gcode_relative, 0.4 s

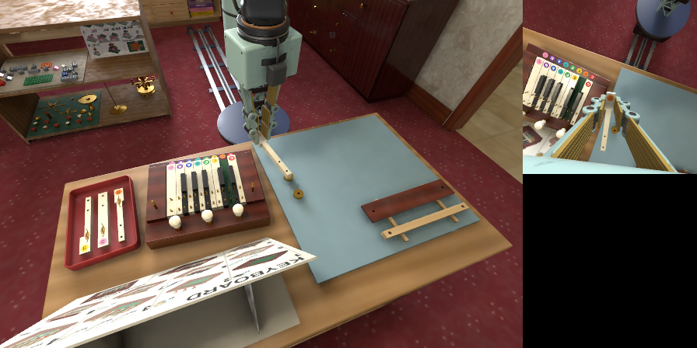R 804 -250 912, -4 1 -100, -19 98 2, 21. Camera 1247 -414 1332, -58 23 -78, 33 94 2

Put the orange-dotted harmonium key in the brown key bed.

G91 G1 X-4.1 Y-80.7 Z-14.2 A-0.1 B0.4 C-13.9 S11.6
